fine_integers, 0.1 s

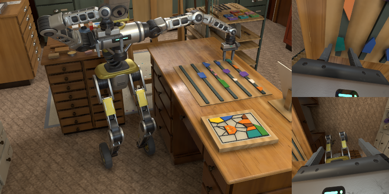R 318 -126 352, 0 0 -100, 0 -100 0, 110. L 114 775 29, -1 0 -100, -20 -98 0, 50. Base. Camera 1643 -445 931, -79 30 -54, 38 92 -5
31759,-12621,35175,-31412,3,6,11000,11442,77450,2872,31240,-3149,-85,5012,0,0,0

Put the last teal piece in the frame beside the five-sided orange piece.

31757,-12624,35176,-31412,3,6,11000,11437,77447,2883,31241,-3151,-87,2912,8,-3,0
